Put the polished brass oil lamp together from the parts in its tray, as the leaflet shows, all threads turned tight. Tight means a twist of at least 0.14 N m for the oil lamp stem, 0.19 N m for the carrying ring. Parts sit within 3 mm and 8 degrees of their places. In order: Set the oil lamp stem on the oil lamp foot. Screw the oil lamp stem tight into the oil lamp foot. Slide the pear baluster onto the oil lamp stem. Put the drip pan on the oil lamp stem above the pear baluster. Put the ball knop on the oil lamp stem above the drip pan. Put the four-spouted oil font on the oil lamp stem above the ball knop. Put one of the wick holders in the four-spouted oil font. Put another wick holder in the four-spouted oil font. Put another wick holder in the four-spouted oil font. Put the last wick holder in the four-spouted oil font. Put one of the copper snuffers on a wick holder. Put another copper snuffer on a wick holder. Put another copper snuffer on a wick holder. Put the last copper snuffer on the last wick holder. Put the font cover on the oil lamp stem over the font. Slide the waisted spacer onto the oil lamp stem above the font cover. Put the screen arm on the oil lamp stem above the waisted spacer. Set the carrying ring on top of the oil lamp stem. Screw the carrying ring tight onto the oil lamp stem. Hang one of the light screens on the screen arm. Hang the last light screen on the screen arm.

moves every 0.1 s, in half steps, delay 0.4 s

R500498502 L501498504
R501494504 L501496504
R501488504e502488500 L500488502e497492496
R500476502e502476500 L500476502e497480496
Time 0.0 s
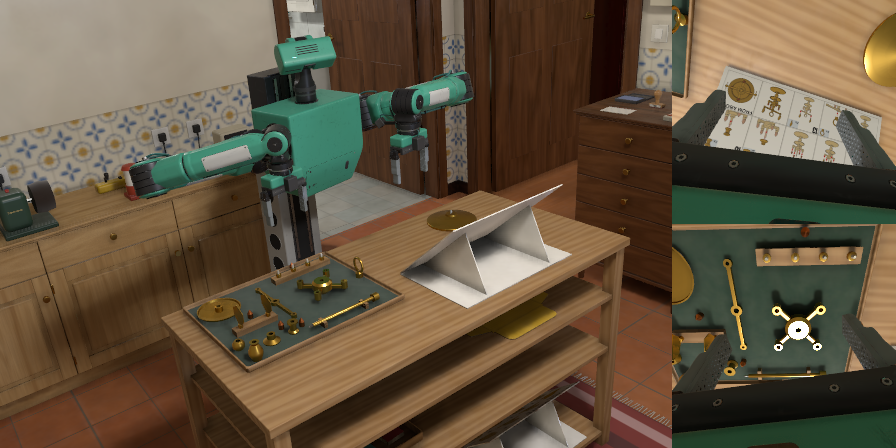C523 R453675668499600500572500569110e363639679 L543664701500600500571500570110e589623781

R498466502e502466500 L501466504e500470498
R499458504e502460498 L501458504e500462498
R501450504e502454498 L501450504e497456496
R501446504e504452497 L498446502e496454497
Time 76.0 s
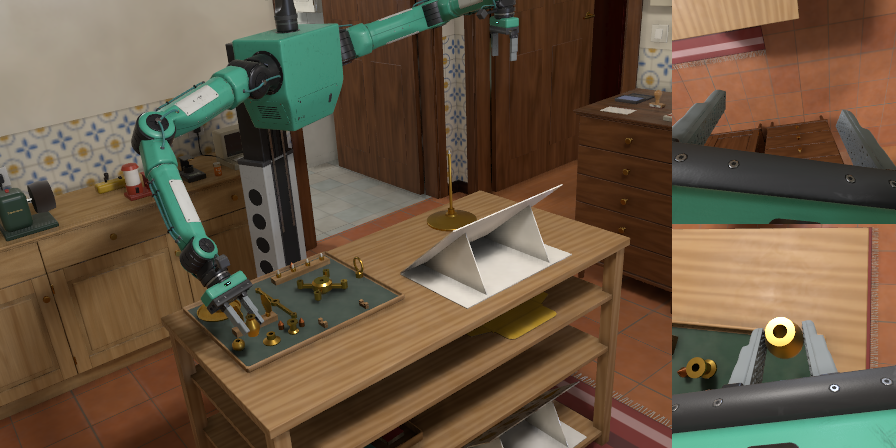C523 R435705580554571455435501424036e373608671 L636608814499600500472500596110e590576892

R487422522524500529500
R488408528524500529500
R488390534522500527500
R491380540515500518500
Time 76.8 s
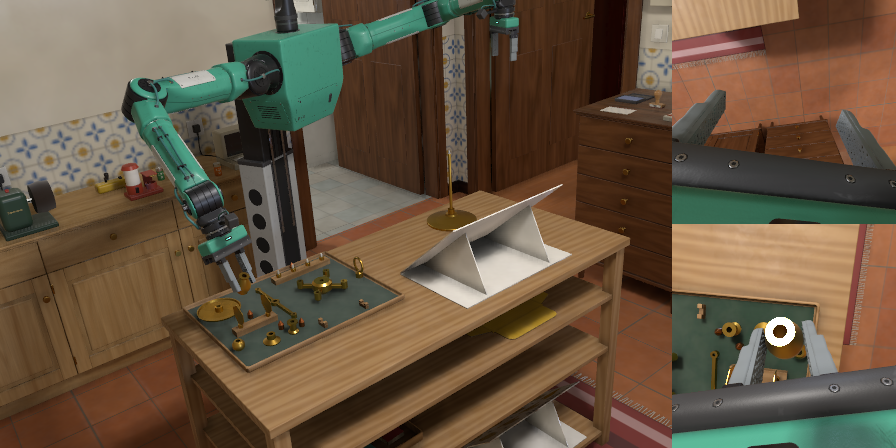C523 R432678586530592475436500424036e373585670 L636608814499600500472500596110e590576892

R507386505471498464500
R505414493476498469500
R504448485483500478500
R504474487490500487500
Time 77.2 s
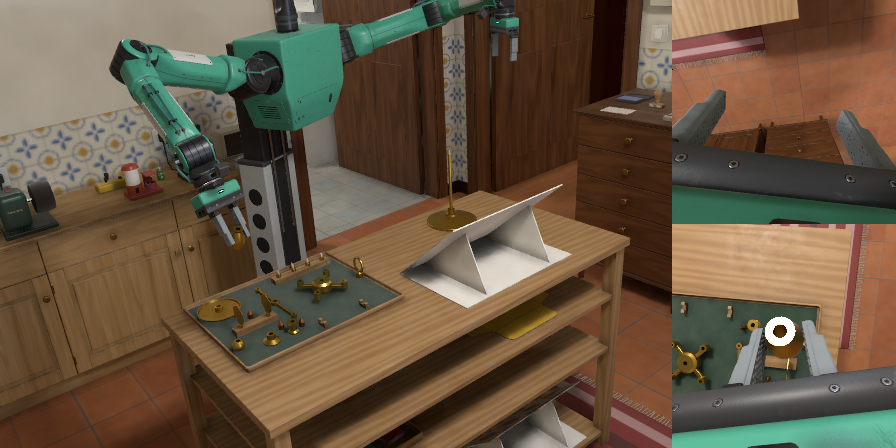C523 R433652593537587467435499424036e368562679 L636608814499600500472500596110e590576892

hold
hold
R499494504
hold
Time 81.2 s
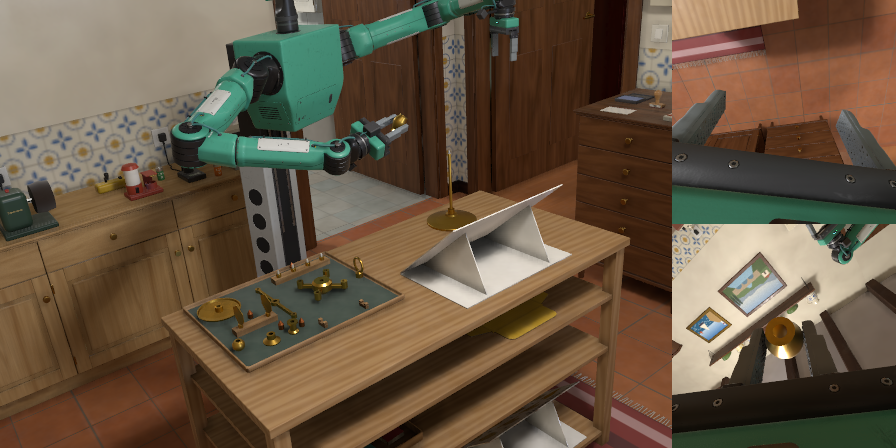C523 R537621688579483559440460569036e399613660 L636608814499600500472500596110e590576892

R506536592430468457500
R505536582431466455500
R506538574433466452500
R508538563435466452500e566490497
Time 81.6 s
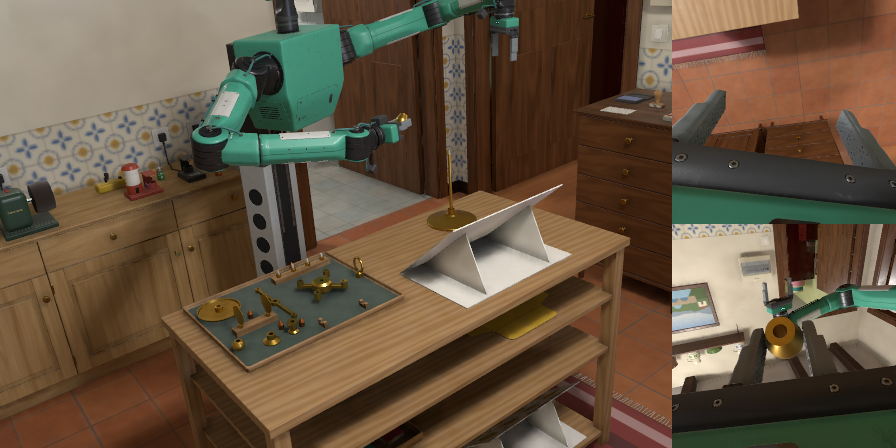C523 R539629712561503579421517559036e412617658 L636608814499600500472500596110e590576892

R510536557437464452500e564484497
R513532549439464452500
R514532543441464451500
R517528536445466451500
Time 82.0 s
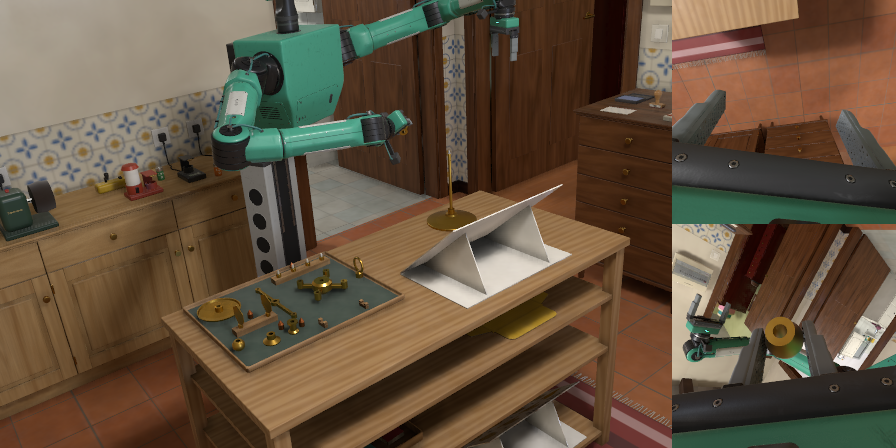C523 R541637729545527585426565518036e425617657 L636609815499600500472500596110e590576892

R522526531447466453500
R526522525448466455500
R527518523449468454500
R529514520454468456500
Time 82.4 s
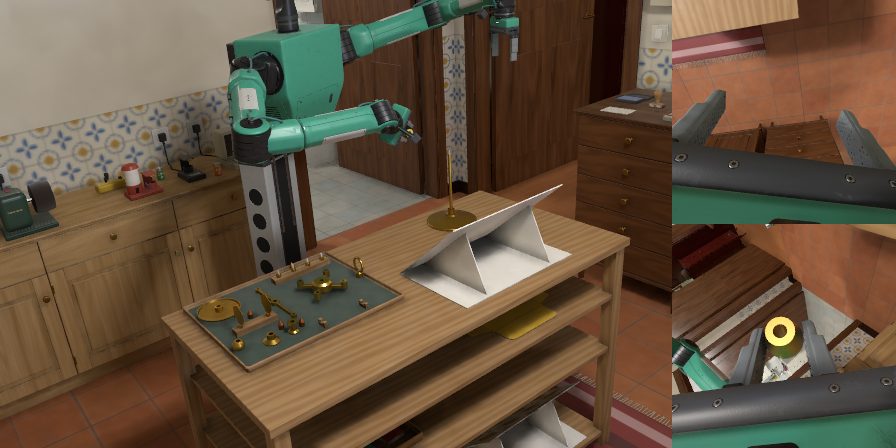C523 R544645739536550579456584467036e438614657 L636609815499600500472500596110e590576892

R529512520454468458500
R531508518456472459500e546482510
R530508516458474459500e542482511
R530506516460474461500e540490513
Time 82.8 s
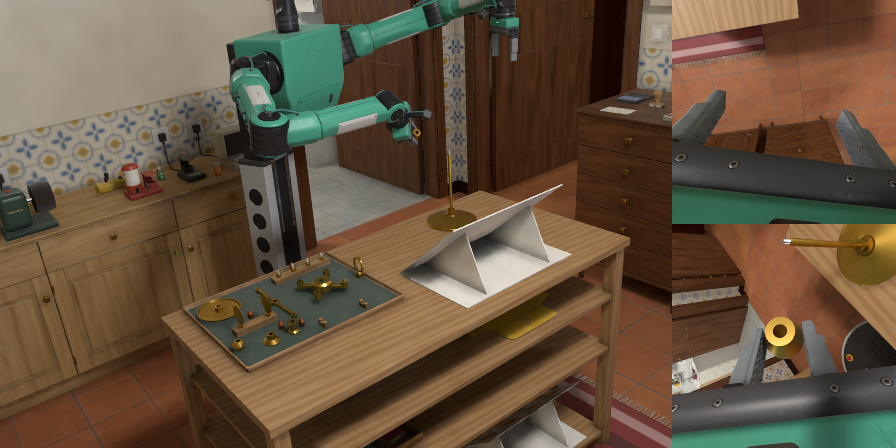C523 R551650744538565566497572431036e450611658 L636609815499600500472500596110e590576892

R528504516463476465500e538492513
R528502514467478468500e536490513
R526504515470480470500
R524506515472482471500
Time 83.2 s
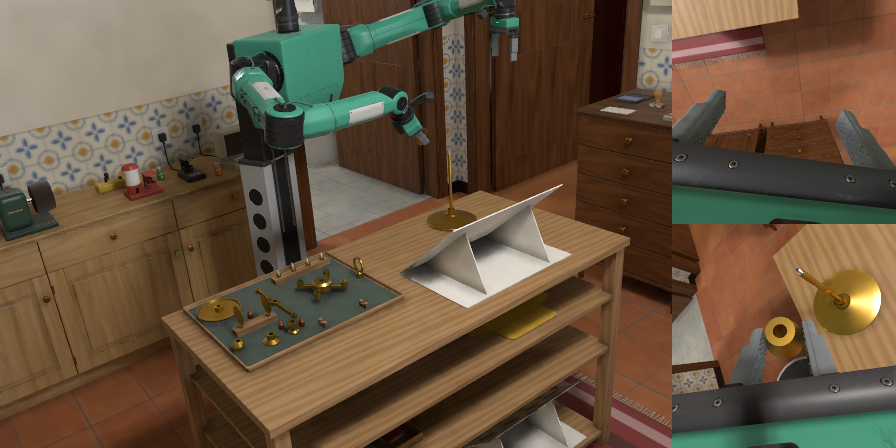C523 R558653748545572553531543415036e459608660 L636609815499600500472500596110e590576893

R520506513477484477500
R511502509486490486500
hold
hold
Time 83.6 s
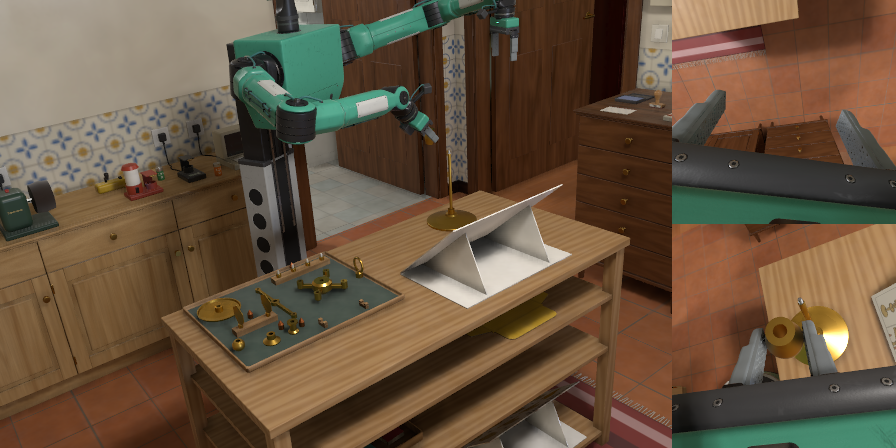C523 R565654751555572543552512415036e467606663 L636609815499600500472500596110e590576893

hold
hold
hold
R494498501
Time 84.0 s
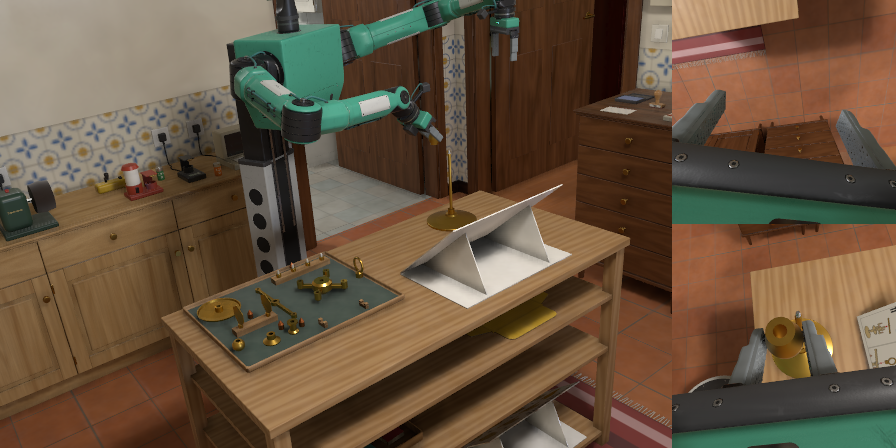C523 R567655753558571540557500418036e470607665 L636609815499600500472500596110e590576893

R492498499
hold
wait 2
R521500505
R542502511
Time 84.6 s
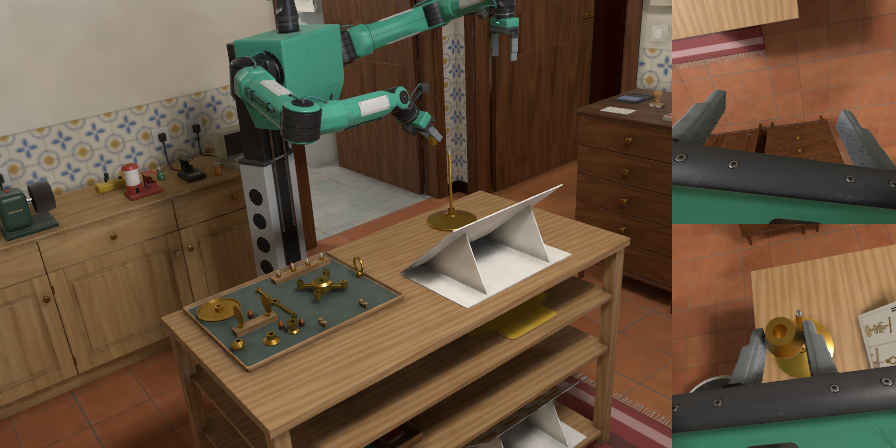C523 R567655753558571540557500418036e470607664 L636609815499600500472500596110e590576893

R550506513
R546512510
R531518508502500500500
R515524504e516512512
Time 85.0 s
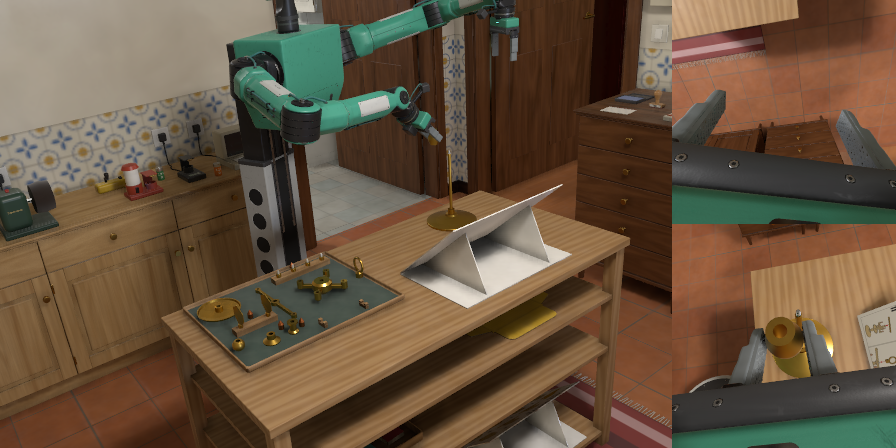C523 R568655753558571540557500418036e471607665 L636608815499600500472500596110e590576893

R504524499e509512509
R498524500e505512505
R496524501
R498526498
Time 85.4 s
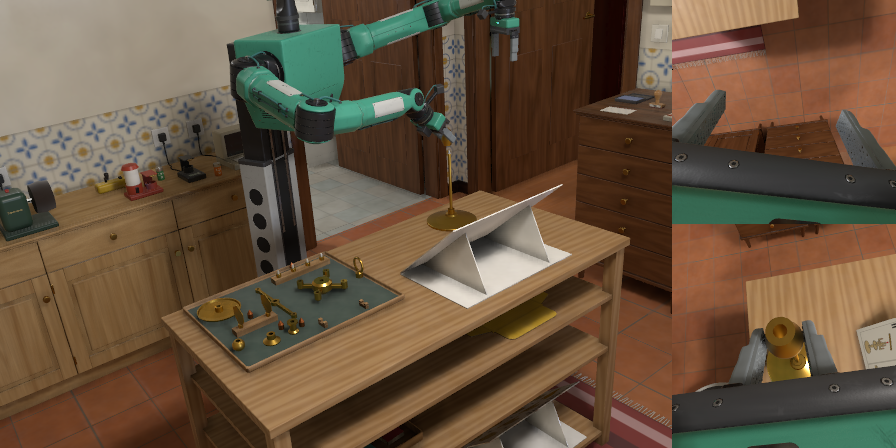C523 R578658756558571541558501418036e479609670 L636609815499600500472500596110e590576893

R498534498
R496546499
R498560498
R498570498e502538512
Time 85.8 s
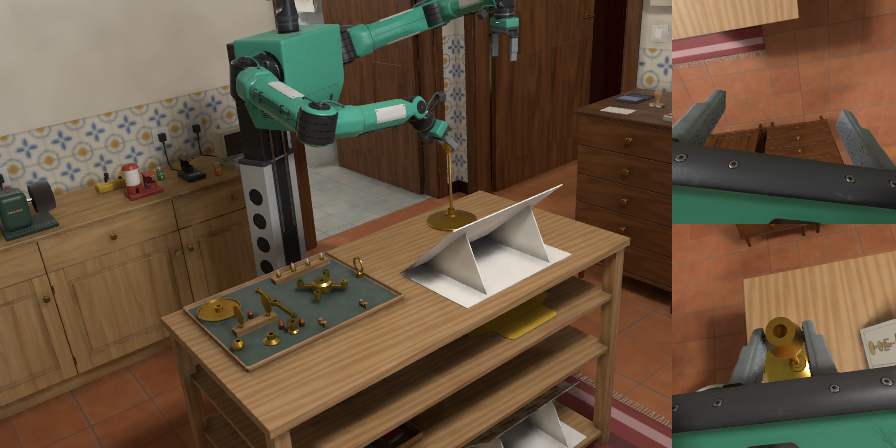C523 R579664756558570541558501418036e479612671 L636609815499600500472500596110e590576893

R498576498e502540514
R498576498e500542516
R498576498e500542518
R500576498e503542520
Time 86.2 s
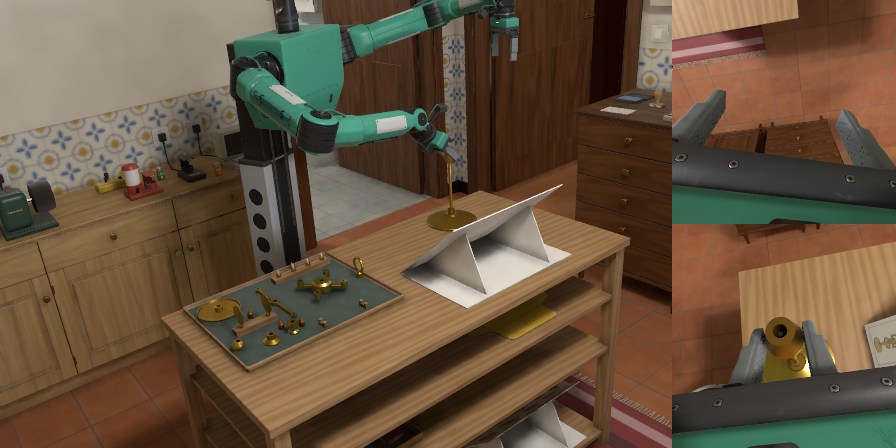C523 R579674756558570541558501418036e479618672 L636609815499600500472500596110e590576893

R500576498e503542520
R500574498e503540522
R500566498e505532520
R499556496e504526518
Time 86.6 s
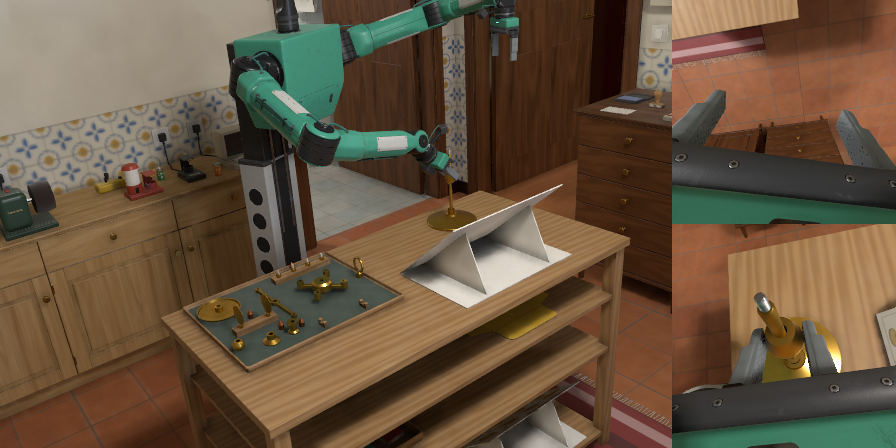C523 R579691756558570541558501418036e479627675 L636608815499600500472500596110e590576892

R499538496e504518514
R500520498e505510509
R500508498e505504505
R500502498500502500500e504500503
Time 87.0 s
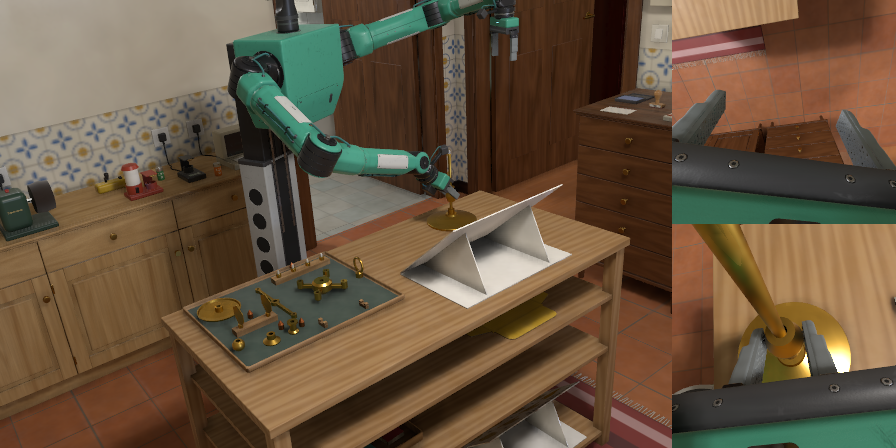C523 R579707756558570542558501418036e479635679 L636608815499600500472500596110e590576892

hold
hold
R500502498500500500514
hold
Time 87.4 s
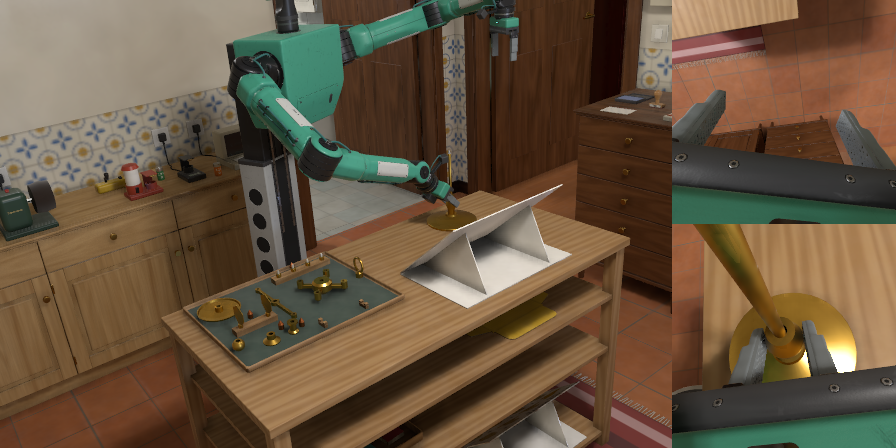C523 R579712756558570542558501418036e479638681 L636609815499600500472500596110e590576892

R500500500
hold
R494492501
R490478497
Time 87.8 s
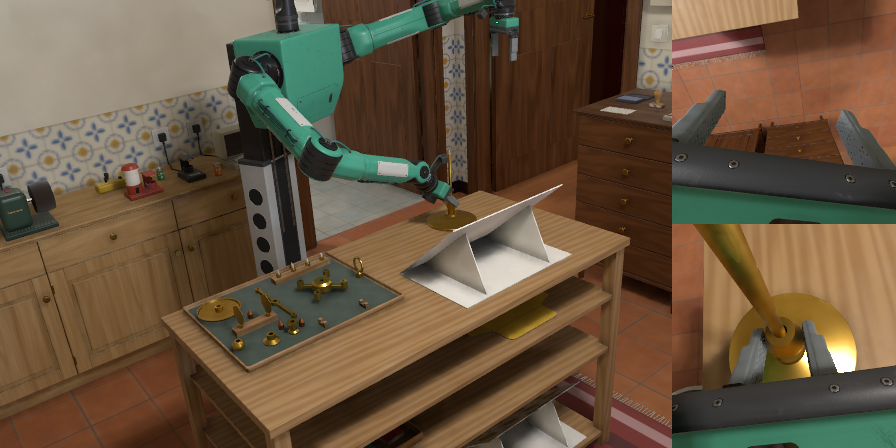C523 R579713756558570541558501418044e479638681 L636609815499600500472500596110e590576892

R483462490
R473452481
R460452471500496500500
R435454450500492500500e454442446
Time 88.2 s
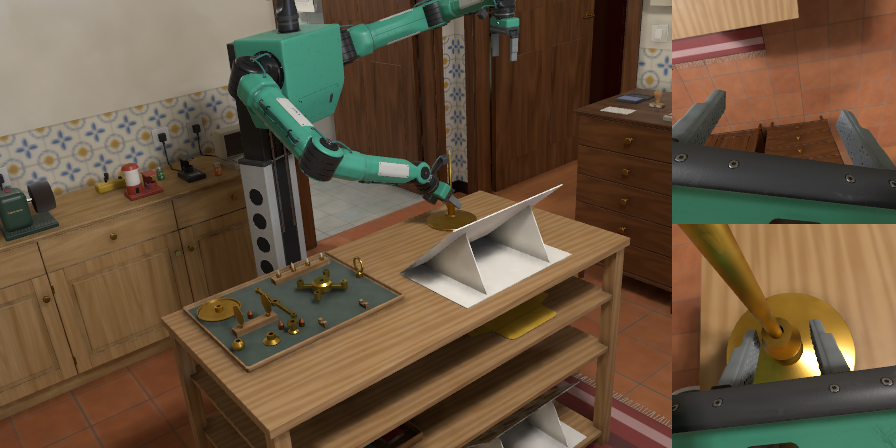C523 R579713756558570541557501418050e479638681 L636609815499600500472500596110e590576893

R412460431500490500500e433430436
R397468421500488500500e419422436
R388476420500486500500e414418443
R386482420500486500500e411422453
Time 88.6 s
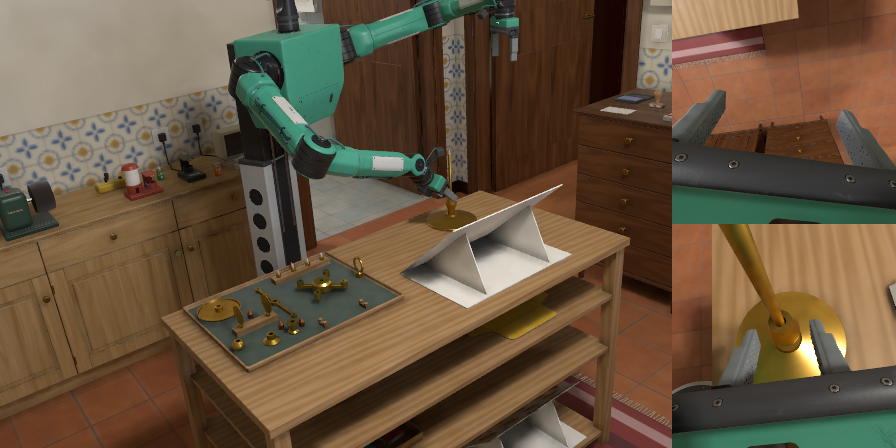C523 R574704752558570542558501419050e473633675 L636609815499600500472500596110e590576892

R386486418500486500500
R386488420500486500500
R385492423500484500500
R383494423500482500500
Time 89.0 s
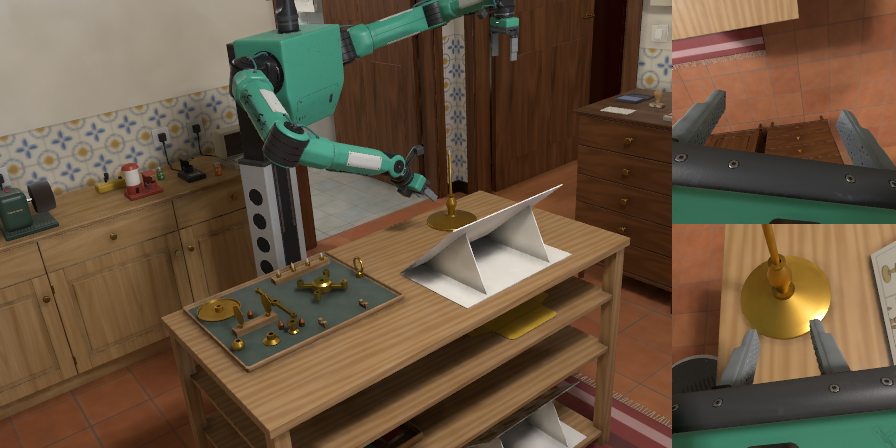C523 R554697736554570546565500424050e456618661 L636608815499600500472500596110e590576893

R383496423500482500500
R383498423500484500500
R385500425500484500500
R385500425500484502500e406476521
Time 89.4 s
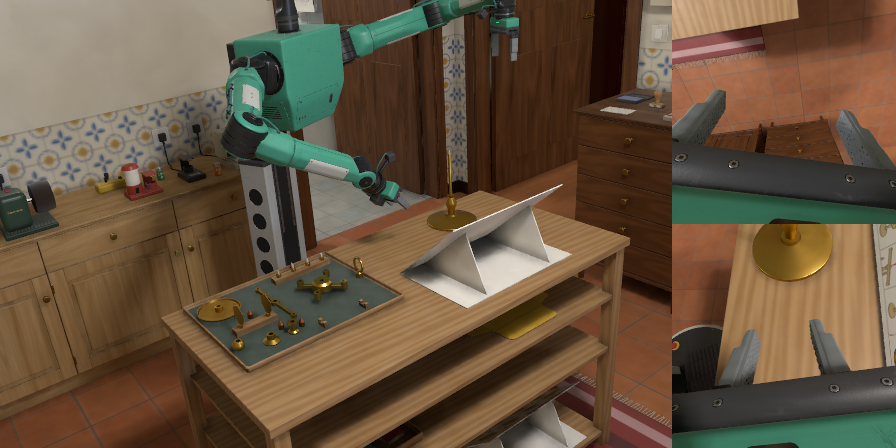C523 R531695719549570551572500431050e430610655 L636609815499600500472500596110e590576893

R381502425500482502500e420470521
R381504427500482500500
R381504427500482500500
R381506427500484500500
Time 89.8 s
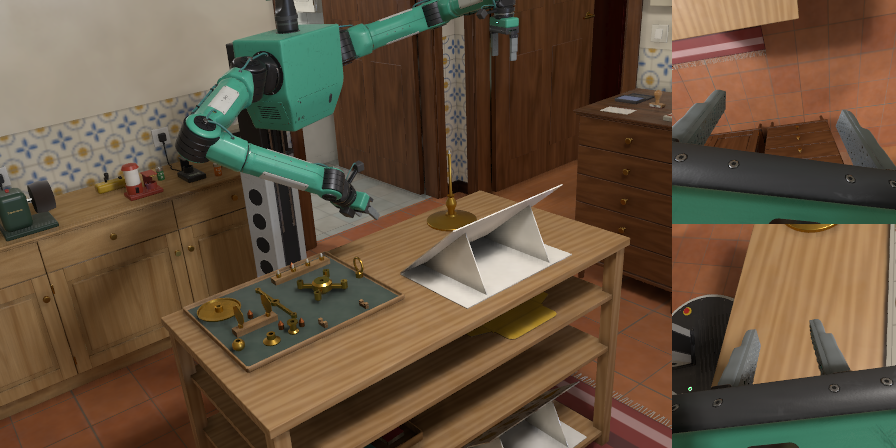C523 R506694703543570557580500440050e402609658 L636608815499600500472500596110e590576892

R381508427500484500500
R380512429498484502500
R378512432498484502500
R378514432500484500500
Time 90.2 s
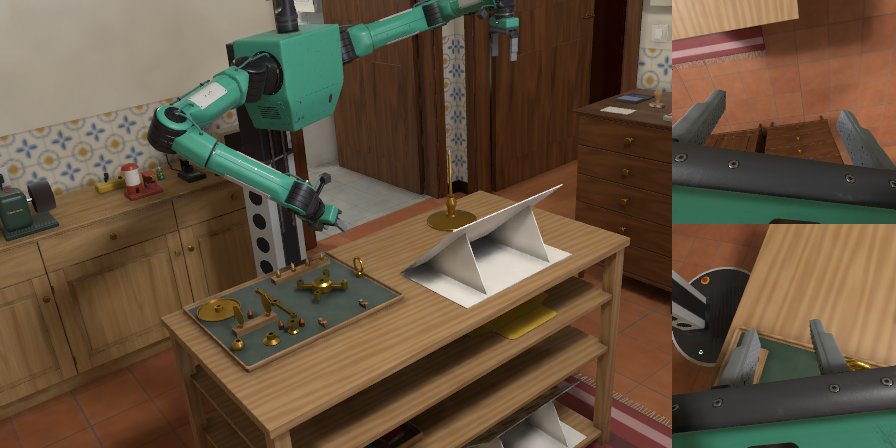C523 R481695687535570562587500450050e385603664 L636608814499600500472500596110e590576892

R378516432500484500500
R380518433498484502500
R378520434498484502500
R378526436498486502500
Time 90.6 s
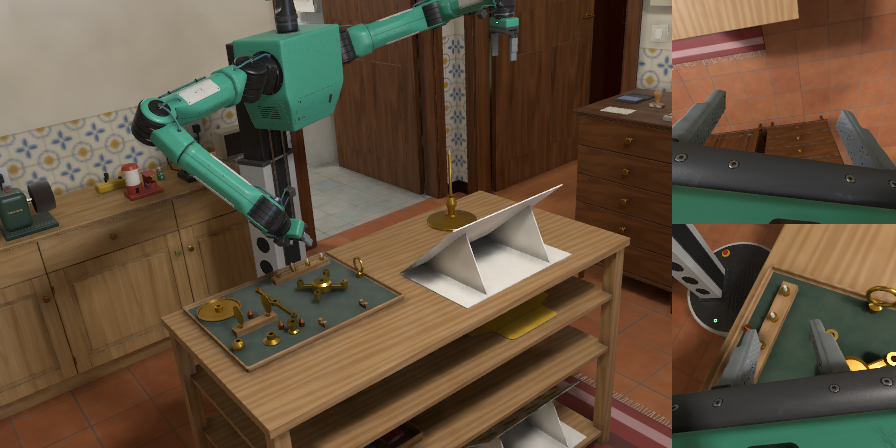C523 R456697672528570565592500460050e376598668 L636608814499600500472500596110e590576892

R381532437500486502500
R388540444500488502500
R401544451498488502500
R427546465498490502500
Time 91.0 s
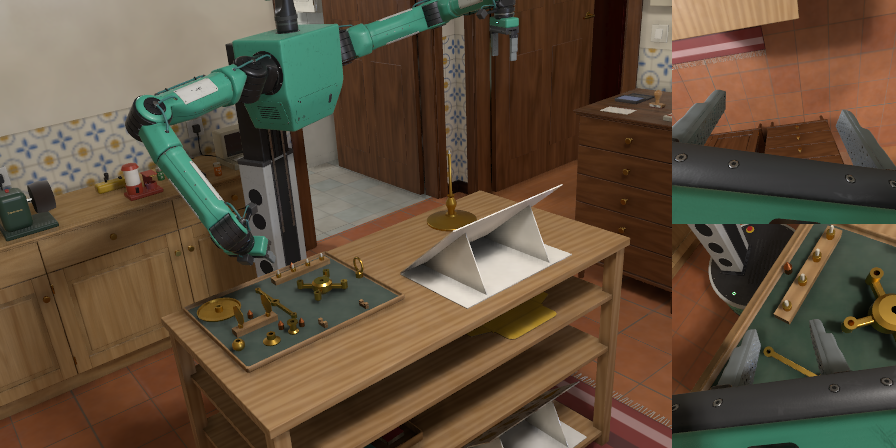C523 R430700657521570568596499471050e373597670 L636608814499600500472500596110e590576892

R457542482e538532483
R483526494498498500500
R498508498
hold
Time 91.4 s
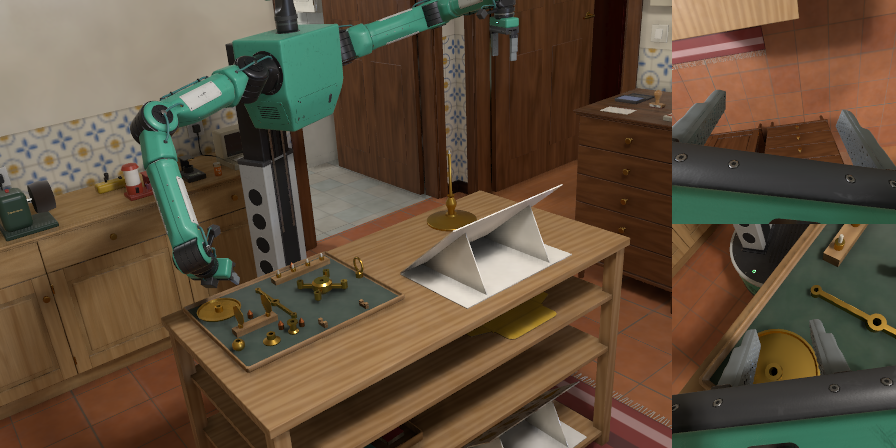C523 R406708645515570570598499479050e377601668 L636608814499600500472500596110e590576892

hold
hold
hold
R502498502
